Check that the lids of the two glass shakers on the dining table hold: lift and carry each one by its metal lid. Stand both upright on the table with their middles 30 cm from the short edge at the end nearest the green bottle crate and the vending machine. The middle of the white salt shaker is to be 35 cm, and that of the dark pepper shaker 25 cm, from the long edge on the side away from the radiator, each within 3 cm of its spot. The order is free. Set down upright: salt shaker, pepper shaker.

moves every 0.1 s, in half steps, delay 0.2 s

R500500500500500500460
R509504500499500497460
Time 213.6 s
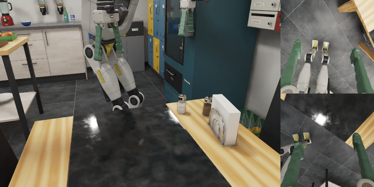C523 R469548461500600500449500414124e405438464 L560541546500600500448500414124e576450613

R524510502495502493460
R541518504492502489460
R558526507491502483460
R576534508488504480471
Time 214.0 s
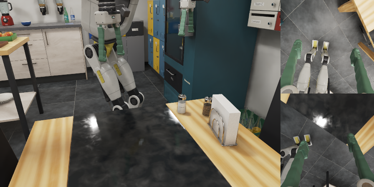C523 R474550461505600497448500415085e407437463 L560541546500600500448500414124e576450613

R589540508485504478500
R598542509485502478500
R600542510488502477500
R599542511488502480500
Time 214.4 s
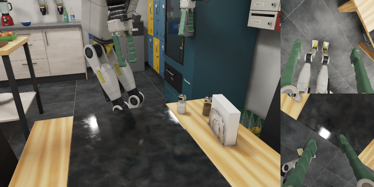C523 R492559463519597487446499416056e421437460 L560541546500600500448500414124e576450613

R597542510490502481500
R599542511489500483500
R599542511491500483500
R590540511493500487500
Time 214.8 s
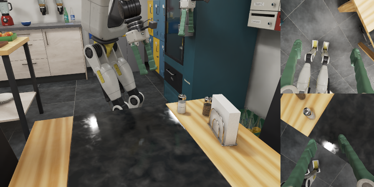C523 R513568465530593479445499417056e442441460 L560541546500600500448500414124e576450613

R576534508494500490500
R558524507495500493500
R541516504
R524510502499500497500
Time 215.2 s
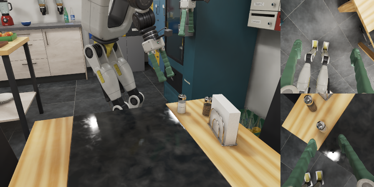C523 R531576468537589475444499417056e458447462 L560541546500600500448500414124e576450613

hold
hold
hold
hold
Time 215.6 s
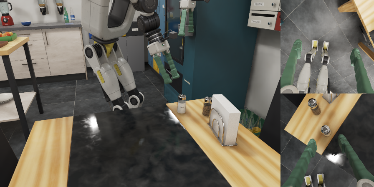C523 R533577468538589475444500417056e461449463 L560541546500600500448500414124e576450613

hold
R506510494500494500500
R510520490500488500500
R516530488499482497500
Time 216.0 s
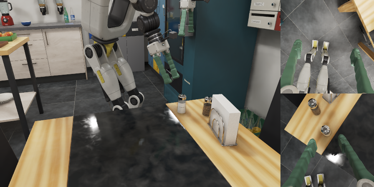C523 R533577468538589475446500416056e461449462 L560541546500600500448500414124e576450613

R518534487499478497500
R524544486500478500500
R528552486500482500500
R526550489501488498500
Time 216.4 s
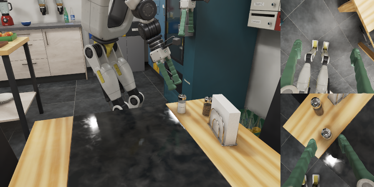C523 R537585465542589481459500409056e462454462 L560541546500600500448500414124e577450613

R523540492
R517526494e525518509
R509516496498500499500e526504510
hold
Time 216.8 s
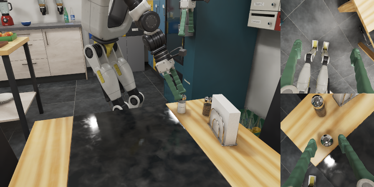C523 R542594463543589483464500407056e467461464 L560541546500600500448500414124e577450613

hold
R500500500
hold
hold
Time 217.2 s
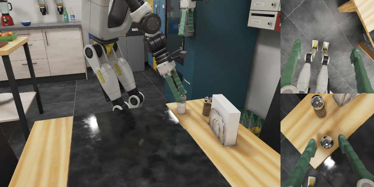C523 R543595462543588483464500407056e469461465 L560541546500600500448500414124e577450613

hold
R500500500500500500460
R500500500500500500460
R500500500500500500460
R500500500500500500460
R500500500500500500460
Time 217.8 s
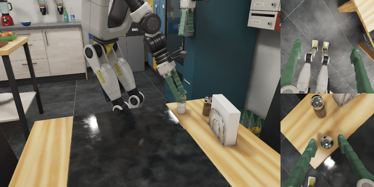C523 R543595462543588483464500407043e469461465 L560541546500600500448500414124e577450613

R500500500500500500467
hold
hold
R500494500
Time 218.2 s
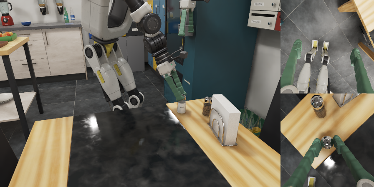C523 R543595462543588483464500407032e469461465 L560541546500600500448500414124e577450613

R500486500
R500474500
R500466500
R499462502
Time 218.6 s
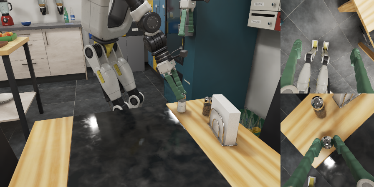C523 R543591462544588483464500407031e468459465 L560541546500600500448500414124e577450613

R500466500
R500476500
hold
hold
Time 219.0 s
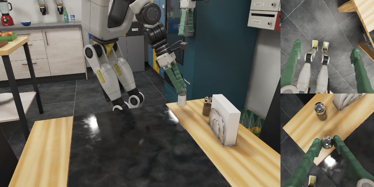C523 R543585462543588483464500407031e466454464 L560541546500600500448500414124e577450613

hold
hold
R490498490500502500500
R479498477500504500500
R468500464500508500500
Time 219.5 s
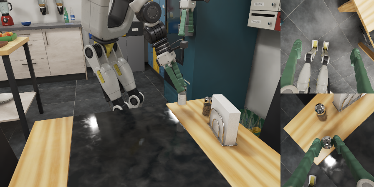C523 R542585462543588483463500407031e465454464 L560541546500600500448500414124e577450613

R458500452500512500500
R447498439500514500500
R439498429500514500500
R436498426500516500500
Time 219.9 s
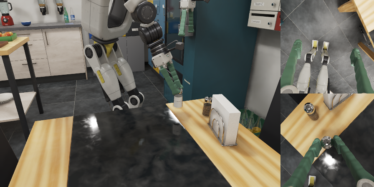C523 R535585453542589480457500410031e457453461 L560541546500600500448500414124e577450613

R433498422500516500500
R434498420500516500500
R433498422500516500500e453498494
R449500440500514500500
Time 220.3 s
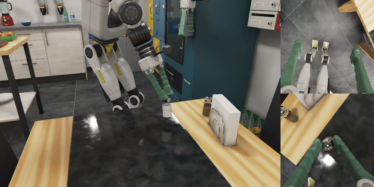C523 R521584437540589476447500415000e444454458 L560541546500600500448500414124e577450613

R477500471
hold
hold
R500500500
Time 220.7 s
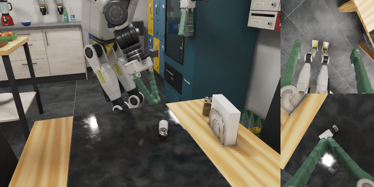C523 R513584427538589473441501419000e439453458 L560541546500600500448500414124e576450613

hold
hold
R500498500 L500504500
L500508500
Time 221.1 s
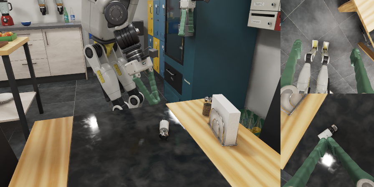C523 R513584427538589473441500419000e440453458 L560541546500600500448500414124e576450613

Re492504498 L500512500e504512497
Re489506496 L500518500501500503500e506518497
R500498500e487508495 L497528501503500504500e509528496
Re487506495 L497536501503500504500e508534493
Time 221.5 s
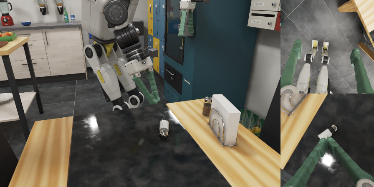C523 R512584427538589473441500420000e438454457 L560543546499600500448500414124e577452613

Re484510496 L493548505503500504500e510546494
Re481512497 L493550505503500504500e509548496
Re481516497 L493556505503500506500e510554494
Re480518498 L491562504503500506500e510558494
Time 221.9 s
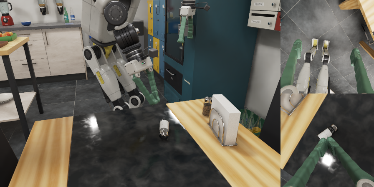C523 R513584427538589473441500419000e435456456 L559554547496600502448500414124e579461612

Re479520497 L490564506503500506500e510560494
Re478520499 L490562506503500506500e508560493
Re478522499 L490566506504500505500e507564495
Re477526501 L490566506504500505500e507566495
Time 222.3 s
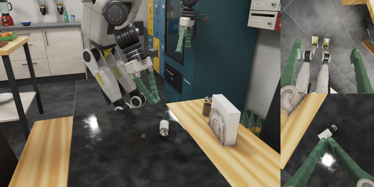C523 R513584427538589473441500419000e430461456 L557568548491599505448500414124e581474611

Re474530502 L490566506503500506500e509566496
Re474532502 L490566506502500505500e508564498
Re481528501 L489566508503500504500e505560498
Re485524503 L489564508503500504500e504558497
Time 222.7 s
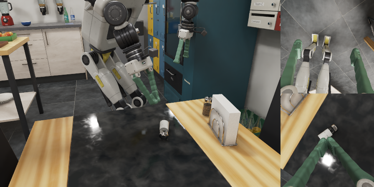C523 R512584427538589473441500419000e425467456 L555581549487599508448500414124e583489609

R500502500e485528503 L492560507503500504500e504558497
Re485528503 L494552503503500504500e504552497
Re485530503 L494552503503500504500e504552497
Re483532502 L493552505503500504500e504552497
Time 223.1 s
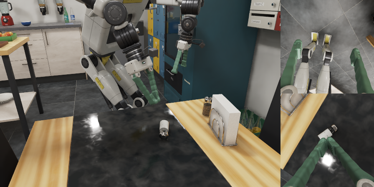C523 R513584427538588473441500419000e421473456 L552595551484598510448500414124e584501609

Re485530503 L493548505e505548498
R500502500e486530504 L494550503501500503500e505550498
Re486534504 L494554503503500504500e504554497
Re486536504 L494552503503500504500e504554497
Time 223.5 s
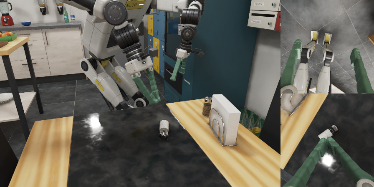C523 R513584427538588473441501419000e418480457 L551605551482598511448500414124e585512608

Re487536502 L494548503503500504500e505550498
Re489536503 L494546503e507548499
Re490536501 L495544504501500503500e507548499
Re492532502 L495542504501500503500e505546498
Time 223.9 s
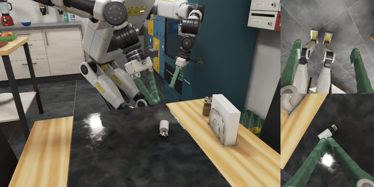C523 R513584427538588473441501419000e415488458 L550616552479597513448500414124e586523608

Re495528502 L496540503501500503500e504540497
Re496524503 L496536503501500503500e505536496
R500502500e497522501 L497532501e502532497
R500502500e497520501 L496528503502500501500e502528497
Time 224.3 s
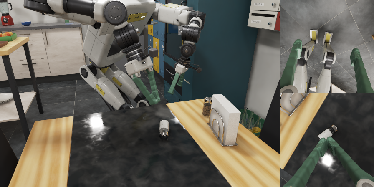C523 R513584427538588473441501419000e413495458 L549625553477596513448500414124e587532607

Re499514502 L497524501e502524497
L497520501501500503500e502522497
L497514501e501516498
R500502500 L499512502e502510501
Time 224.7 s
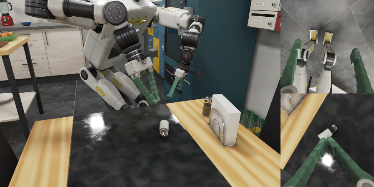C523 R513584427538588473441500419000e412499458 L548631553476596514448500414124e587538607

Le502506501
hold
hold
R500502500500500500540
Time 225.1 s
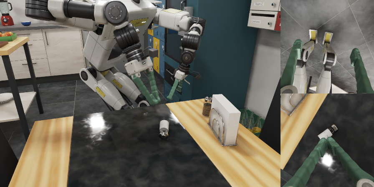C523 R513584427538588473441500419000e412499458 L548632553475596514448499414124e588539607

R501502498500494500540
R502500497500488500540
R501500494500482500540
R502500492500476500540
R505500491500470500535
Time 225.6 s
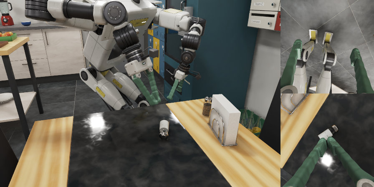C523 R513584426540589476447500415021e411501458 L548632553475596514448499414124e588539607

R506500490500466500500
R504500489500464500500
R504500489500464500500
R506500490498464499500
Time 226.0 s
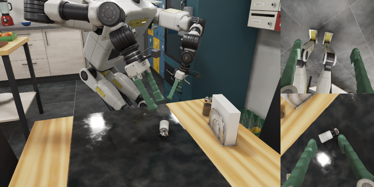C523 R514584424544589485467500406056e411502458 L548632553475596514448499414124e588539607

R505502491498462499500
R504502489500462500500
R504502489500464500500
R504504489500464500500
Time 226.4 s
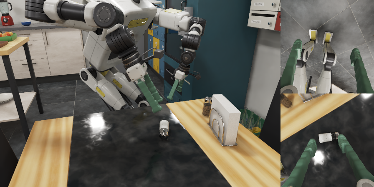C523 R515584422547588497494500400056e414499457 L548632553475596514448499414124e588539607

R503504490500464500500
R504504489500464500500
R504504489500464500500
R504506489500464500500
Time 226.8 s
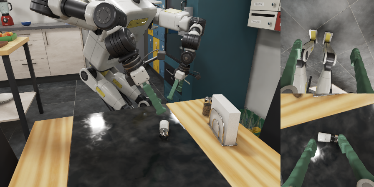C523 R516585419545588512525500403056e423494456 L548632553475596514448499414124e588539607

R503506490500464500500
R501508489500464500500
R502508488500464500500
R502510488498464499500
